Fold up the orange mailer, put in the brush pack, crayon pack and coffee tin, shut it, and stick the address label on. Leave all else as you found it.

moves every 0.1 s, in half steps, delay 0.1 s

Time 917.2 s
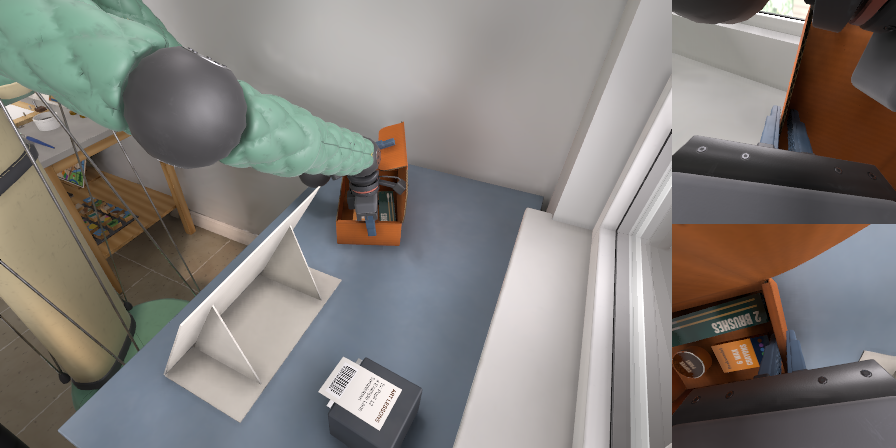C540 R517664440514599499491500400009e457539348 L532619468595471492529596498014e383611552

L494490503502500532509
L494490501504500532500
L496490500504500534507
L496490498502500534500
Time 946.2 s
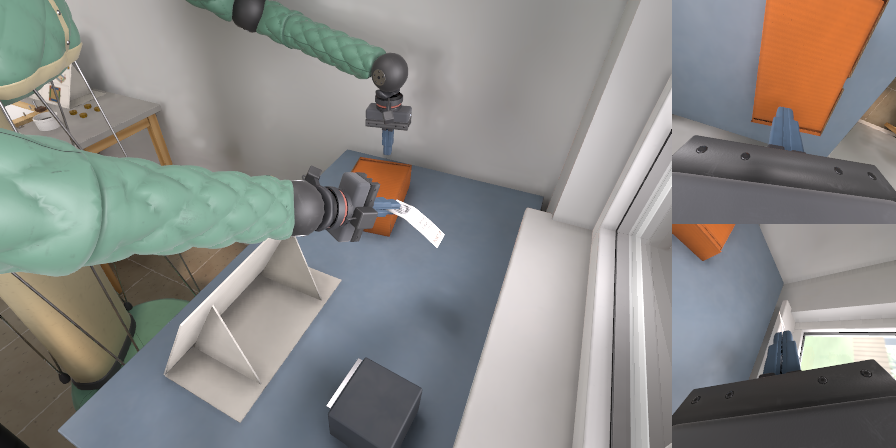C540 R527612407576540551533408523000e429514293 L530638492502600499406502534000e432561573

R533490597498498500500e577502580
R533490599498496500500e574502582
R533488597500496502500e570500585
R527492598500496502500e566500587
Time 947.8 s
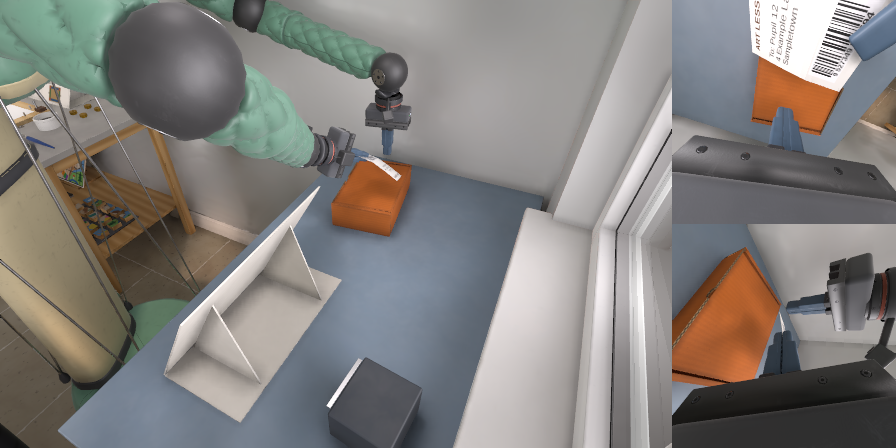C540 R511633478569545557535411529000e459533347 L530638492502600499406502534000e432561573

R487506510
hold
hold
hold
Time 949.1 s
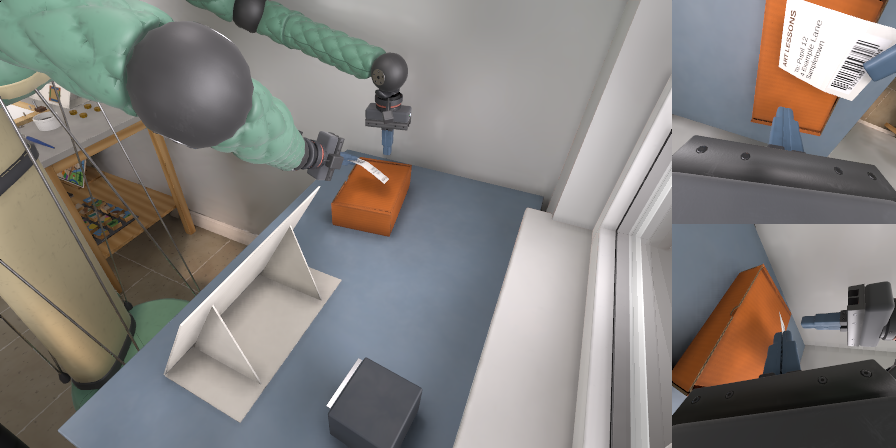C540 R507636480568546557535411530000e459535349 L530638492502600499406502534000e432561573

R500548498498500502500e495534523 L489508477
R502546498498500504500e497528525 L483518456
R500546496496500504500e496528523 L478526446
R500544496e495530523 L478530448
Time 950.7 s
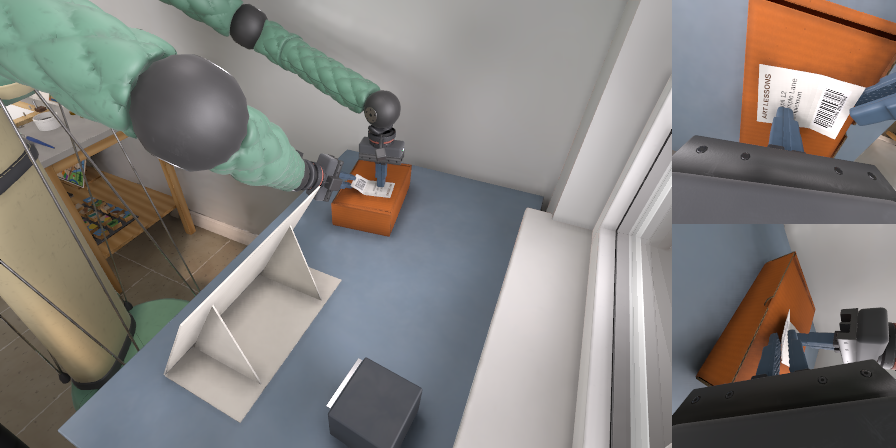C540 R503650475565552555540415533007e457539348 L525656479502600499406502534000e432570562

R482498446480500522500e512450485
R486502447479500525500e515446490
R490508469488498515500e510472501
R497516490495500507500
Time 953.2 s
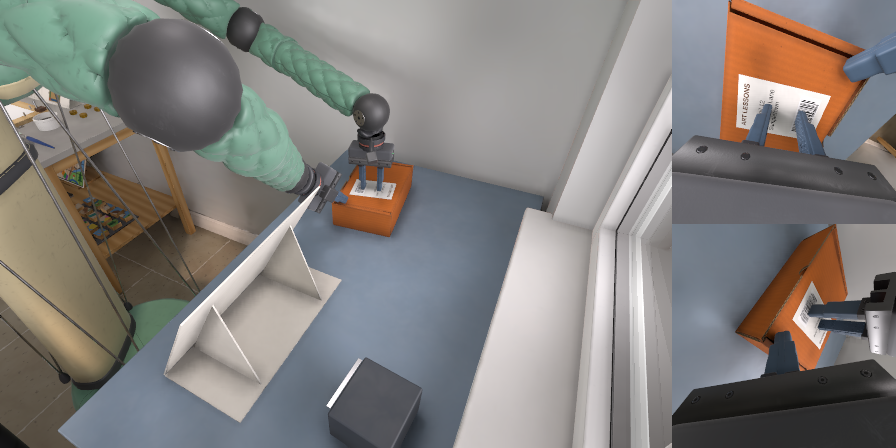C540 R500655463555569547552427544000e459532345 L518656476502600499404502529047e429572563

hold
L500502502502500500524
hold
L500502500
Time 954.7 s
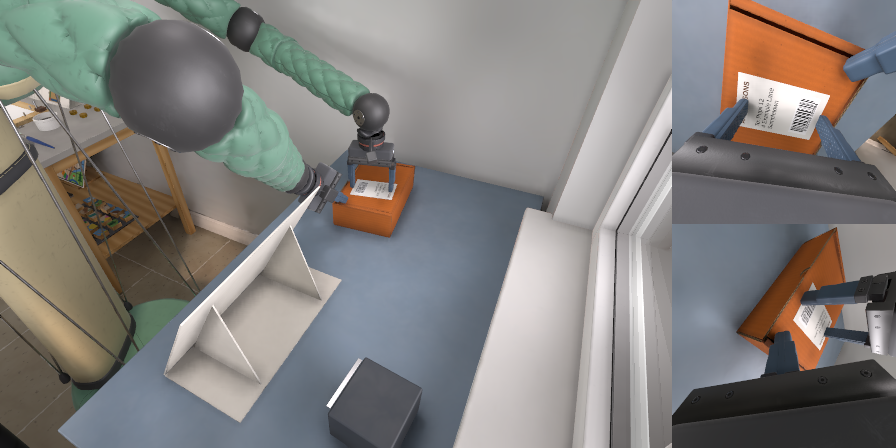C540 R500655463555569547553427544000e458532344 L518655476503600499404503529095e429572564

L485492457
L488506467
L495514489
L498510498
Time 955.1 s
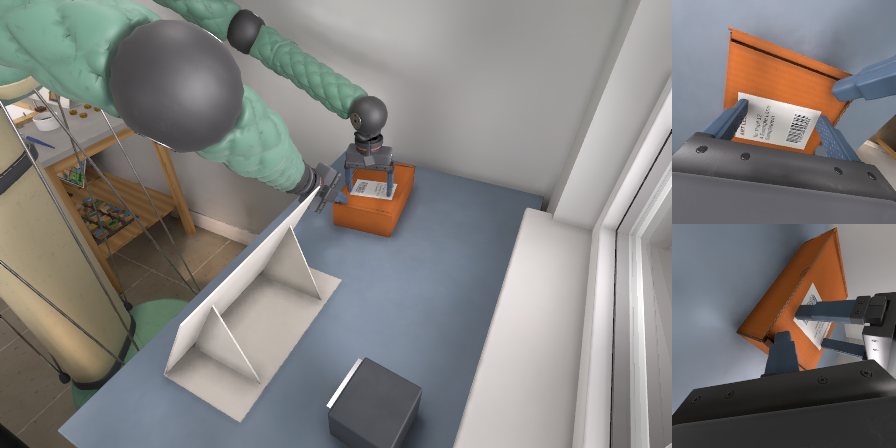C540 R500655463555569547552427544000e459532344 L517656470502600500404502529095e430574560

L498502500
L498502500500500500476
hold
hold
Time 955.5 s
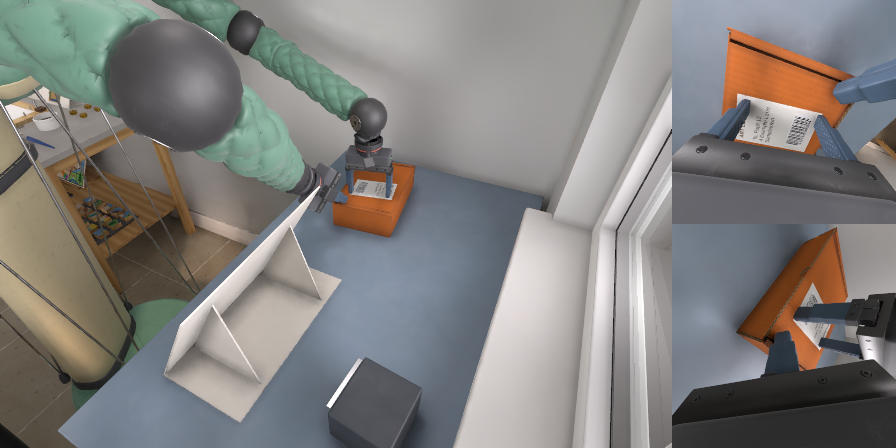C540 R500655463555569547552427544000e458532344 L517656470503600499404503529071e430574560

hold
L498502500500500500476
hold
hold
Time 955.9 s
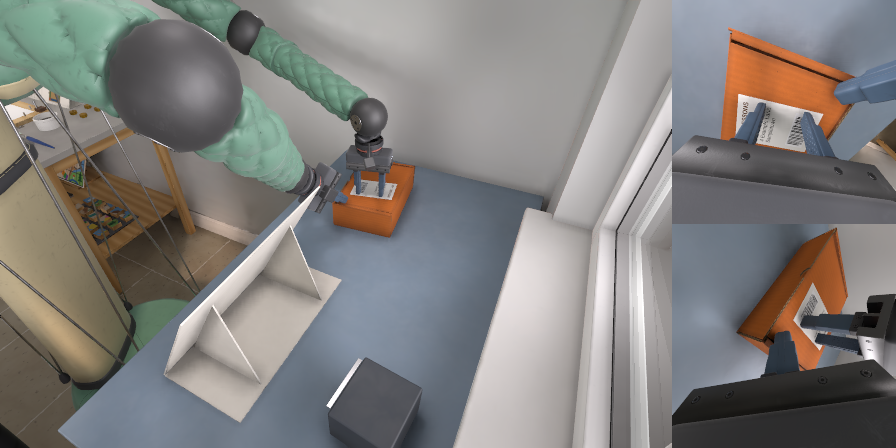C540 R500655463555569547552427544000e458532344 L517656470503600499404503529047e430574560

hold
L496502500500500500476
hold
hold
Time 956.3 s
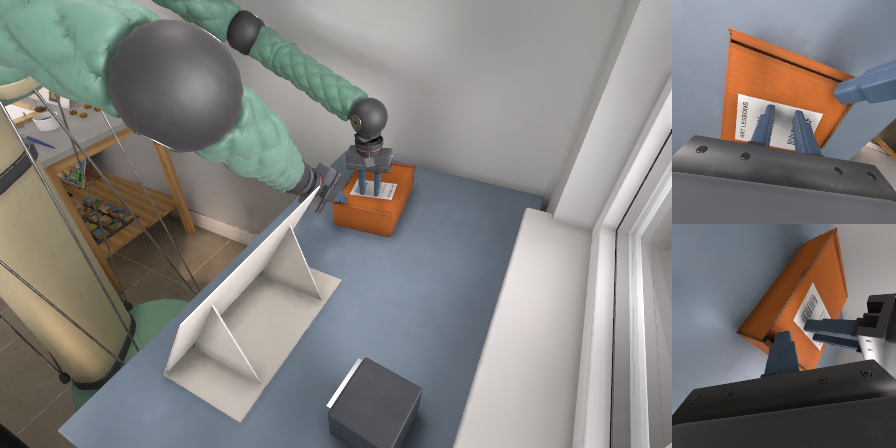C540 R500655463555569547552427544000e458532344 L517656470503600499404503529023e430574560

hold
L498502500502500500476
hold
hold
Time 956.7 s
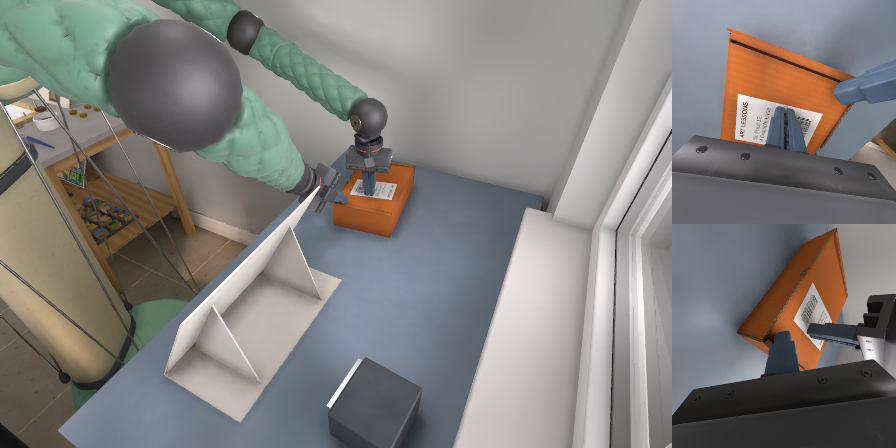C540 R500655463555569547552427544000e459532344 L517656470503600500404503529000e430574560

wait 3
L496496500
L496486500
L502482514
L510488537
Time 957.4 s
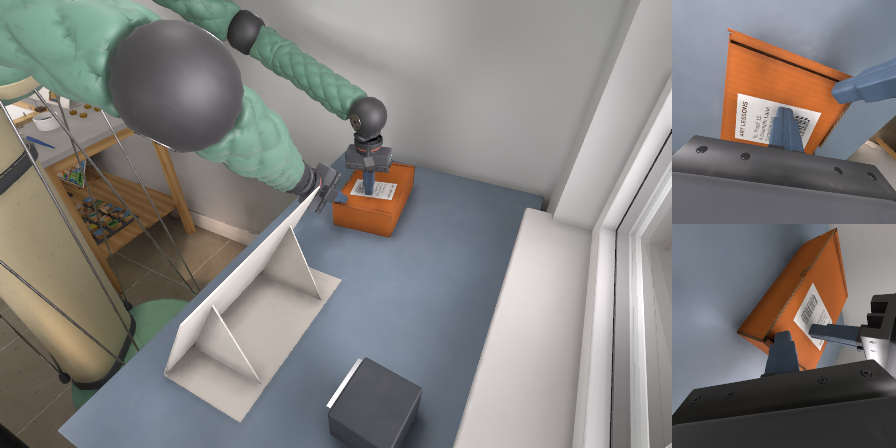C540 R500655463555569547553427544000e459532344 L517654472503600500404503529000e430573561

L514494553
L516496557
L513502545
L504512520
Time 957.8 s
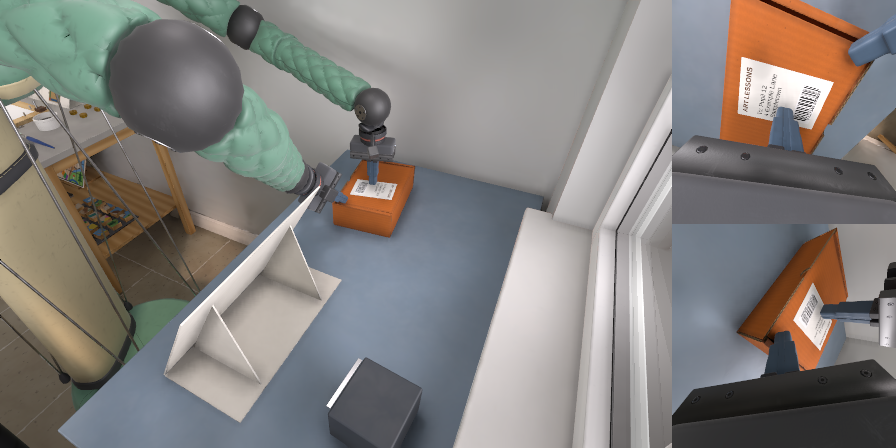C540 R500655463555569547553427544000e458532344 L520654482503600500404503529000e428571566

L498514504500500500524
hold
hold
hold
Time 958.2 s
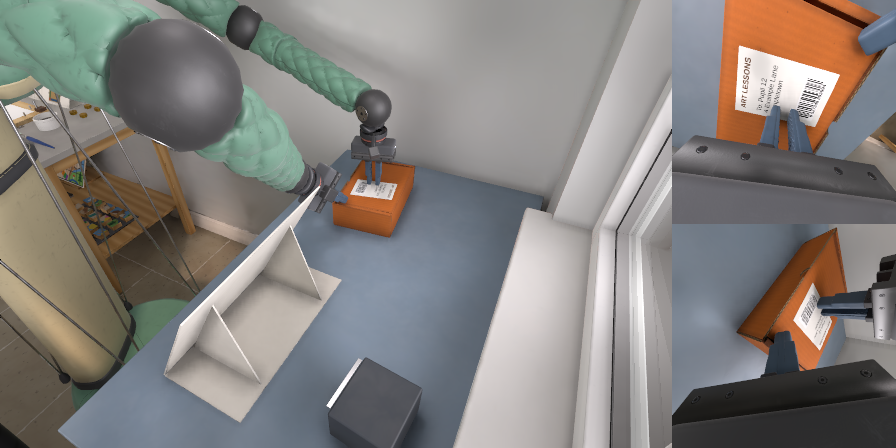C540 R500655463555569547552427544000e459532344 L520656482503600500404503529024e428572566

hold
hold
L500502498500500500524
hold
hold
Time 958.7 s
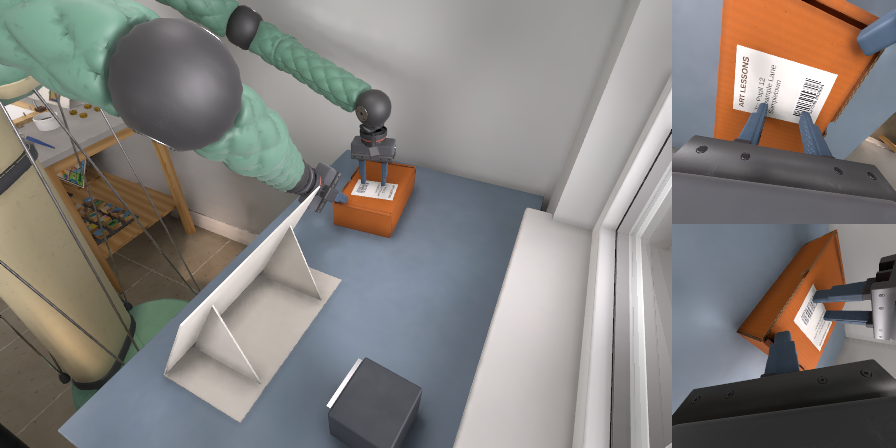C540 R500655463555569547552427544000e459532344 L520656482503600499404503529047e428572566

hold
L498500500500500500524
hold
hold
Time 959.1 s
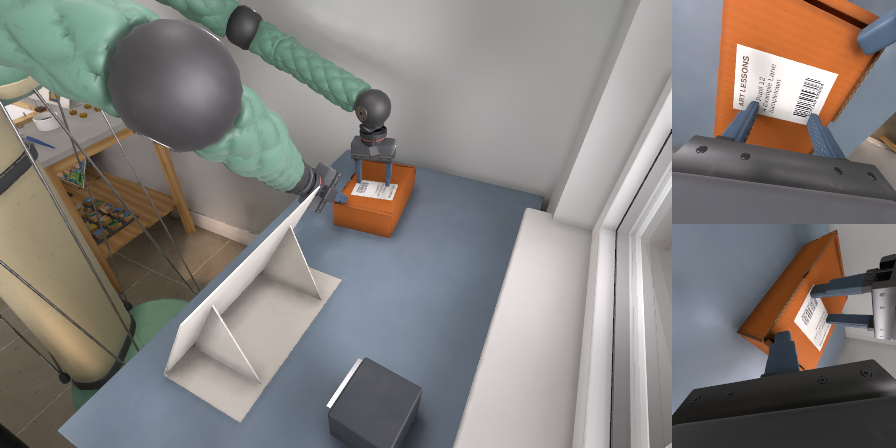C540 R500655463555569547552427544000e458532344 L520656482503600499404503529071e428572566

hold
L498500498502500500524
hold
hold
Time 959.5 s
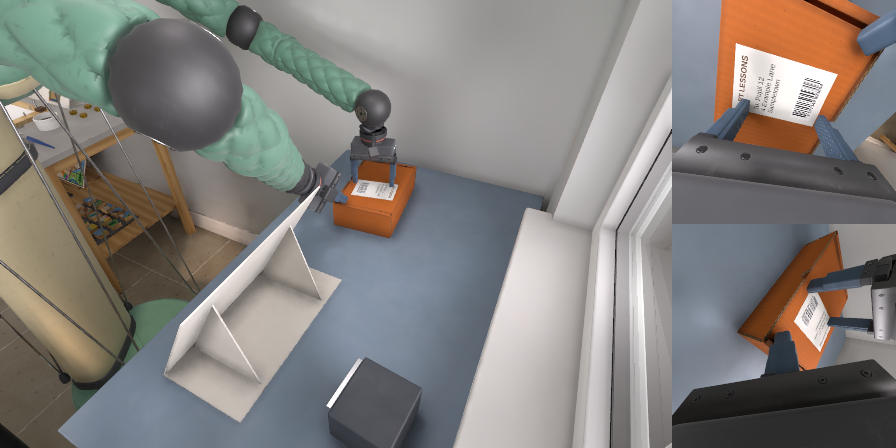C540 R500655463555569547552427544000e459532344 L520656482503600500404503529094e428572566

L500500500
hold
L498500500500500502500
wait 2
L498492500
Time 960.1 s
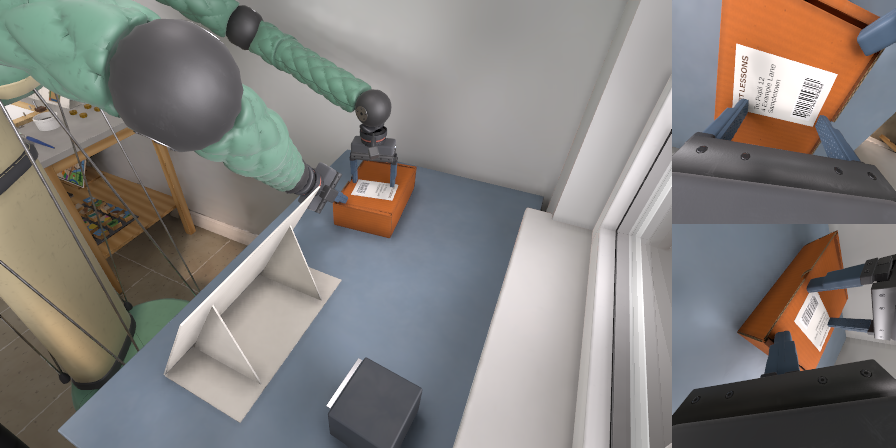C540 R500655463555569547553427544000e459532344 L520656482503600499404503529095e428572566

L500484500
L508484495500506500500
L511494491500510500500
L507506493
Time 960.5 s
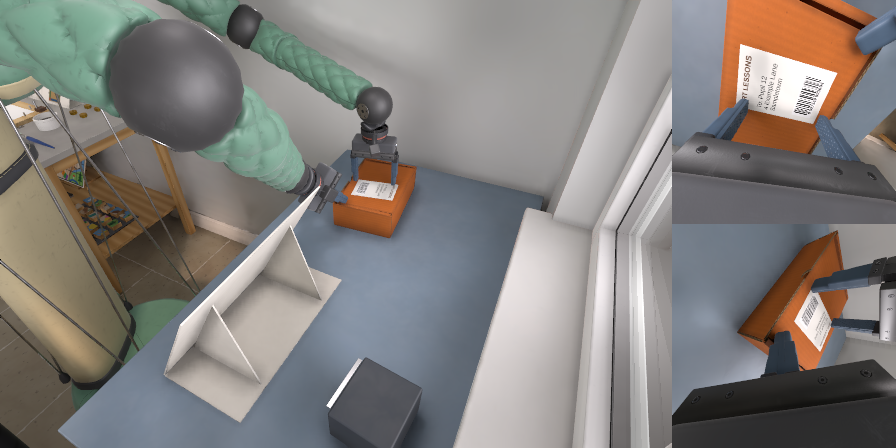C540 R500655463555569547553427544000e459532344 L522654482503600499405503532095e429571565

L502512498500502500500
L498508500
hold
L498492500
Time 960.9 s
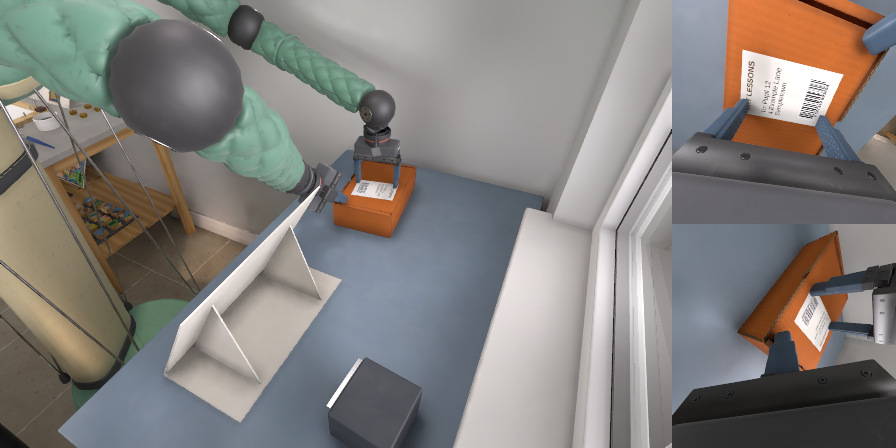C540 R500655463555569547552427544000e459532344 L523656481503600499406503533095e429571565

L495484494
L489486473e516496478
L483496456
L486506465
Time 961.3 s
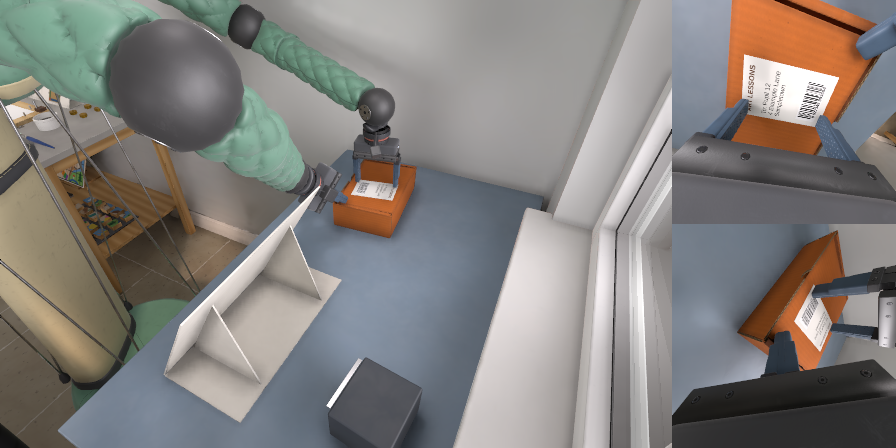C540 R500655463555569547553427544000e458532344 L521655476502600499406503533095e431571563

L493512489
L498508500
hold
L498492500
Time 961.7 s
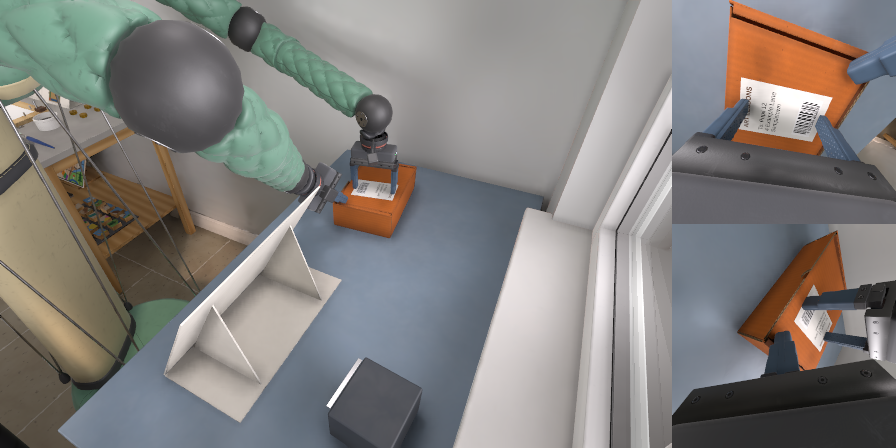C540 R500655463555569547552427544000e459532344 L520656474503600499406503533095e430572562

L498484496
L491486475
L483496456
L484506464
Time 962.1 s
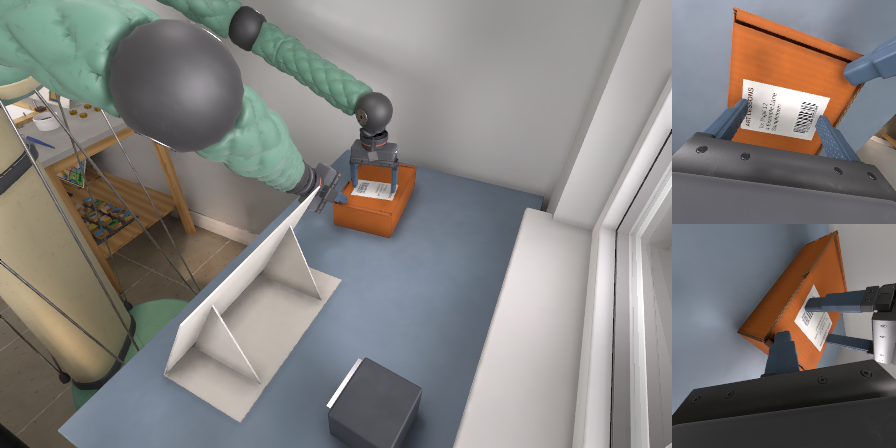C540 R500655463555569547553427544000e459532344 L519654471502600499406502533095e431572559

L493512489
L498508500
hold
hold
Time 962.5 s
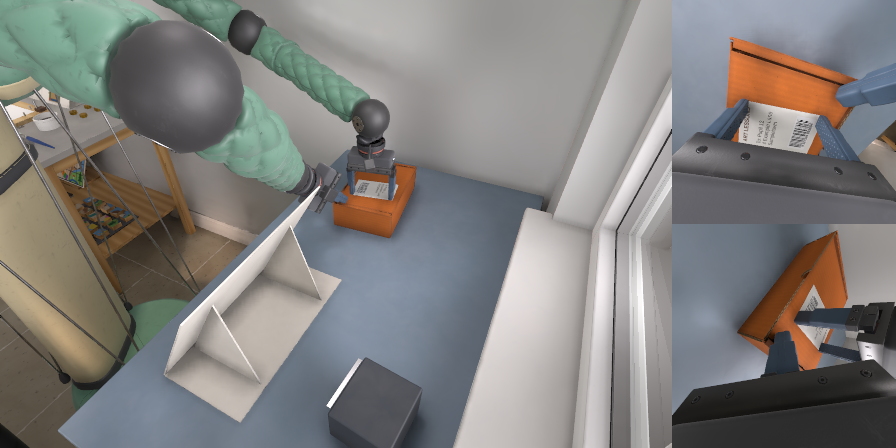C540 R500655463555569547552427544000e459532344 L518656468503600499406503533095e431573558

R494470501498500502510 L498464502
R490436501498500502523 L501426506
R484418504500500500500e504460479 L506410513
R470422505500500500540e497472474 L506412519500500500497
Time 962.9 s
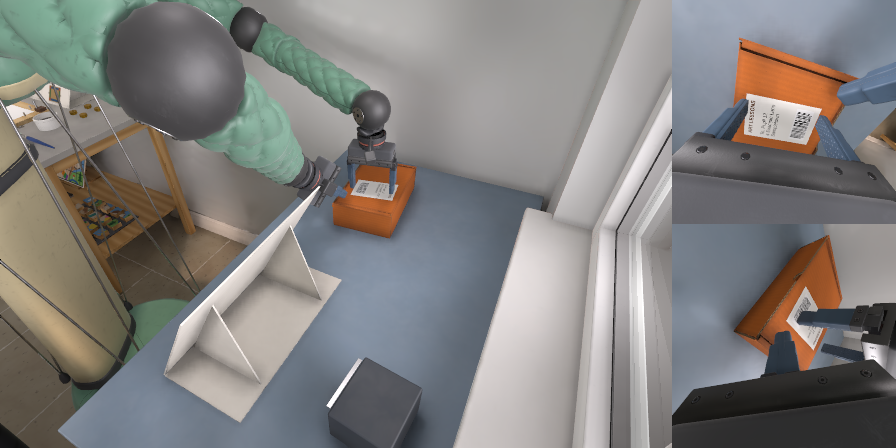C540 R499646463555569547553428545015e459525341 L519646469503600499406503533095e432569562

R464428506500500500522 L509412523
R465432508500500500524 L511412527500500500495
R464438506 L513416527
R465438508500500498524e508464499 L513422525
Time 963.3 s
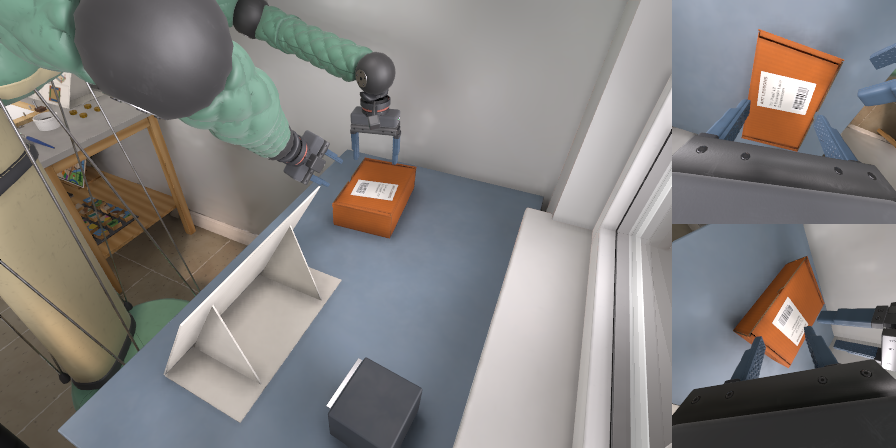C540 R492631465555569547553428544068e459518337 L521627474503600499406503533090e434561569

R463440508 L508452515
R467440508500500500500
R478464502
hold
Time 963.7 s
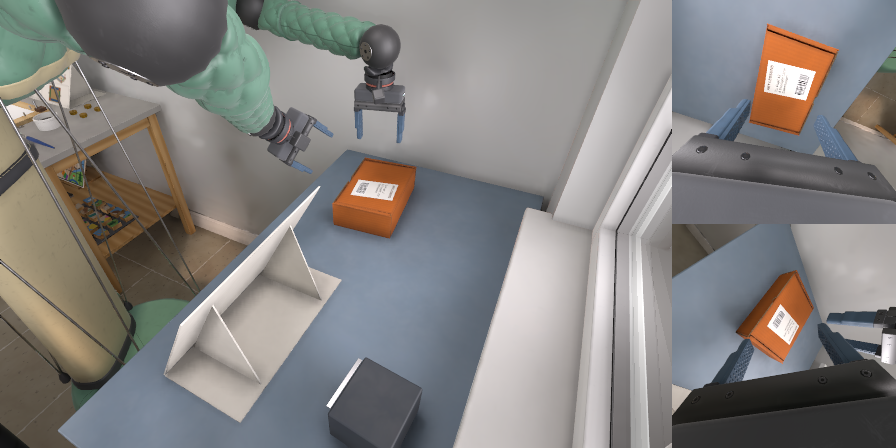C540 R485618466555569547553428544090e460511335 L523619477503600499406503533090e435559570

R498498500 L498498500
hold
R498498500
hold
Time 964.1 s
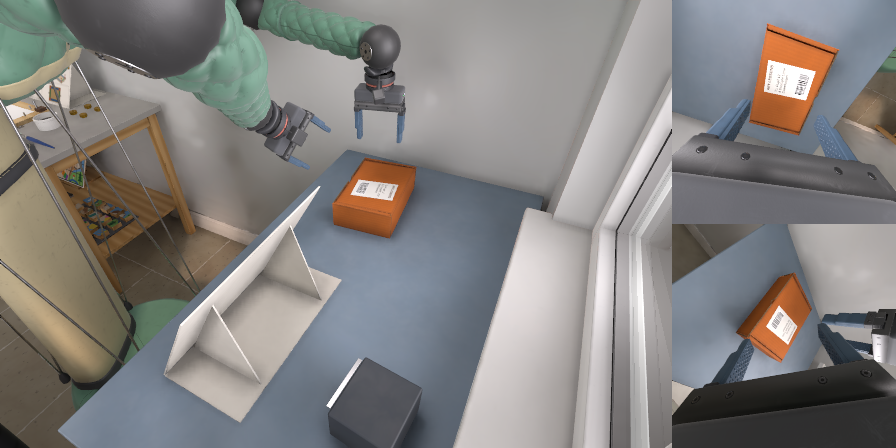C540 R485618466555569547553428545090e460511336 L523619477503600499406503533090e435559570

R496498500
hold
hold
L498498502
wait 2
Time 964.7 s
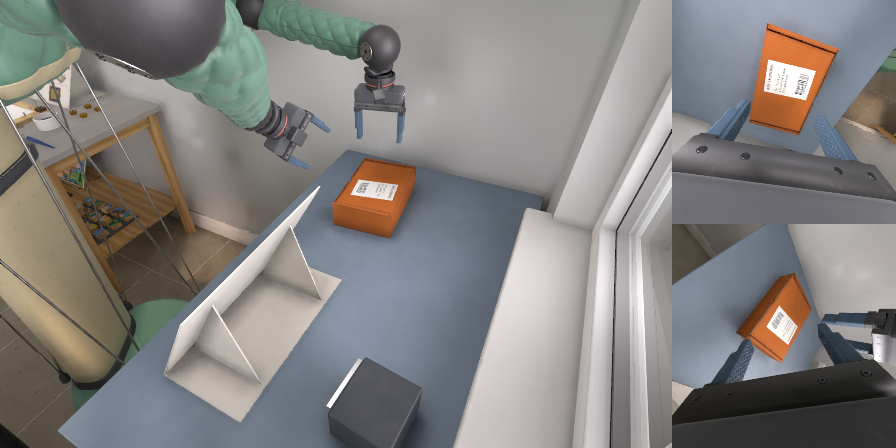C540 R484618466555569547553428544090e460511336 L523619477503600499406503533090e435559571

hold
R496498500
hold
R498498500
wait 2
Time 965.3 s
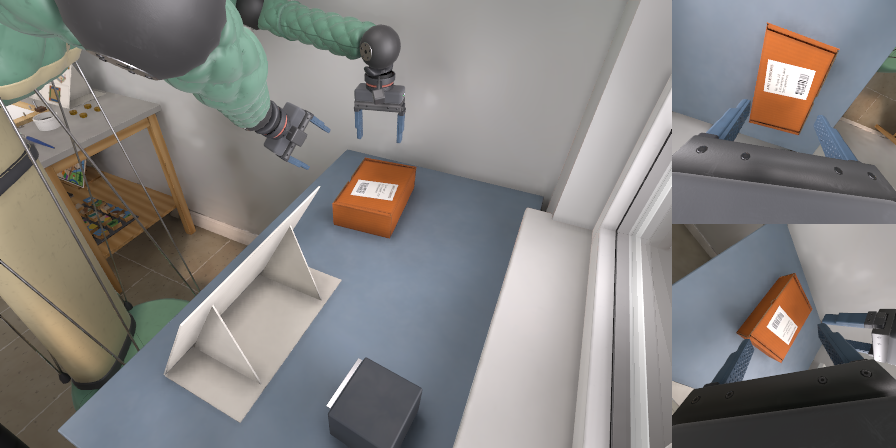C540 R484618466555569547553428544090e460511336 L523619477503600499406503533090e435559571

hold
hold
hold
hold
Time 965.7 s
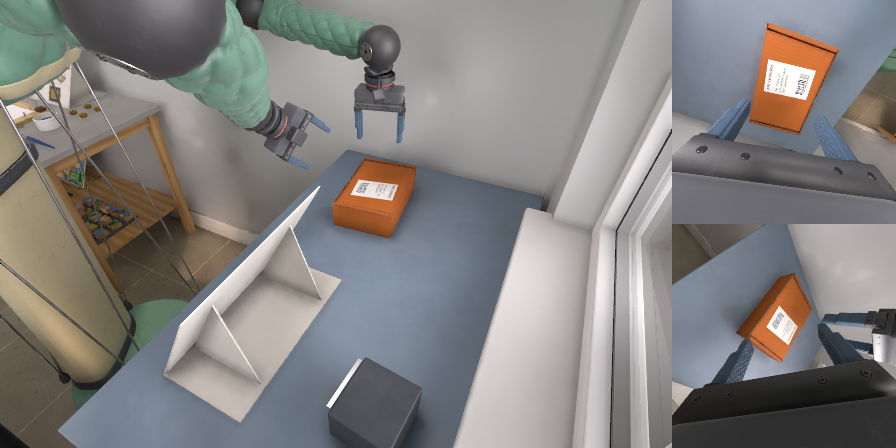C540 R484618466555569547553428544090e460511336 L523619477503600499406503533090e435559571

hold
hold
hold
hold
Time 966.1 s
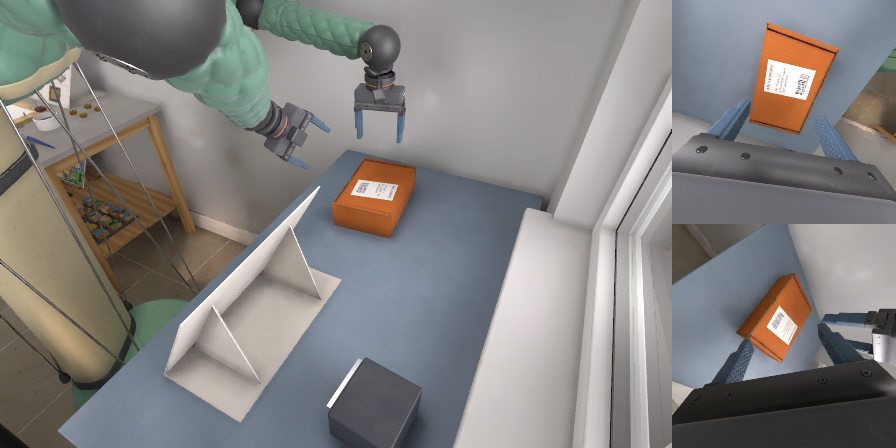C540 R484618466555569547553428544090e460511336 L523619477503600499406503533090e435559571

done
